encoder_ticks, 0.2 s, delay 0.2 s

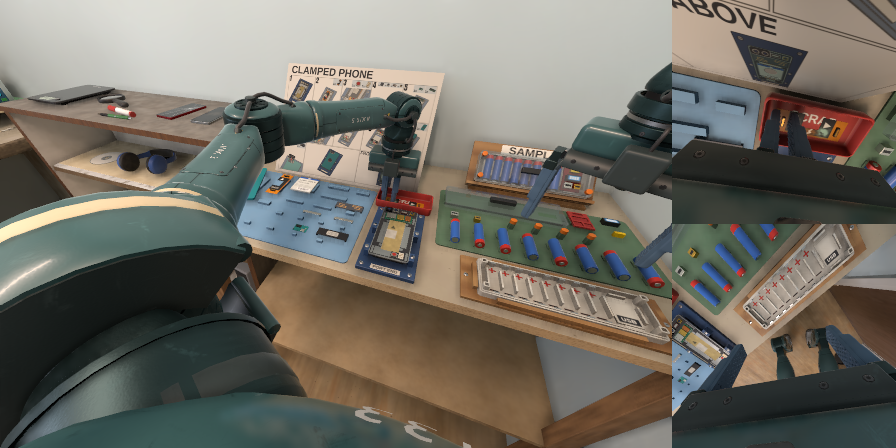R joints 111 3 -91 68 -71 98 -114, 479 38 175, 0 0 -100, 0 -100 0, 110. L joints 93 50 -95 67 -87 88 -135, 558 386 17, 0 0 -100, 47 -88 1, 12. Torso joints 251. Base. Head 48 40. Camera 86 63 389, 51 57 -64, 74 -67 0
3306,2080,1014,2817,1241,3162,750,110,3103,2615,967,2806,1058,3047,506,12,251,0,0,2048,2595,2504

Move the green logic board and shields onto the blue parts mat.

3307,2081,1014,2817,1241,3162,750,110,3139,2625,978,2844,1064,3090,536,54,251,0,0,2048,2595,2504
